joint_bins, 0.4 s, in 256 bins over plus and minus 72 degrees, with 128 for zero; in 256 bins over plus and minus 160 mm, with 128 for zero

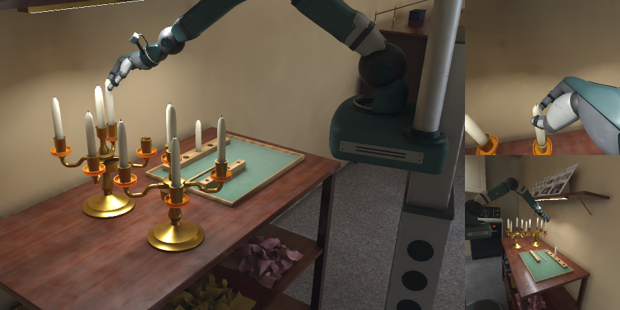R joints -2 46 82 -3 58, 819 67 1099, 46 53 -71, 76 -65 0, 5, tips 15 31 124, 16 59 126, 6 44 64. Torso joints 735. Base. Camera -34 1277 1503, 33 -86 -40, -93 -36 2

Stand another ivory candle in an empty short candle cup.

128 129 129 125 128 0 128 128 128 128 128 128 128 128 128 128 128 128 128
